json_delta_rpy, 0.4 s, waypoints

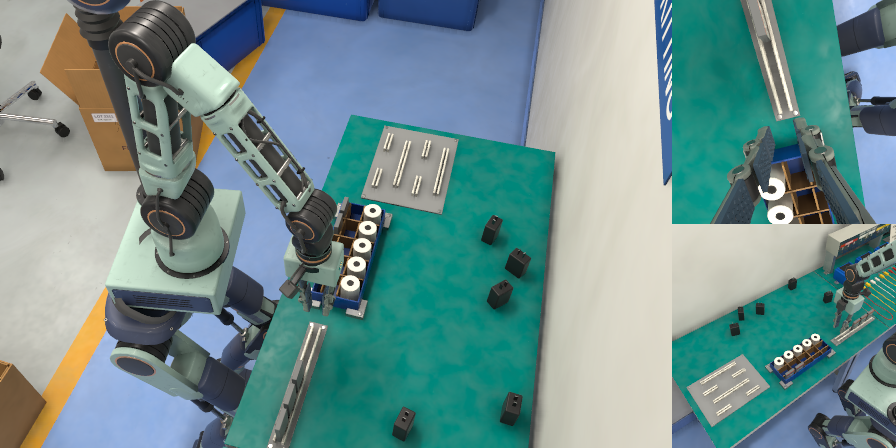R 294 -81 910, 0 2 -100, -99 16 0, 26. Base. Camera 405 -733 2000, -7 61 -79, 99 11 0

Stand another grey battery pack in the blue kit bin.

{"arm": {"position": {"x": -24.4, "y": -123.3, "z": -9.0}, "rotation": {"roll": -0.9, "pitch": 0.0, "yaw": -0.5}}, "base": {"forward": -0.2, "left": -0.2, "turn_left": 0.0}}
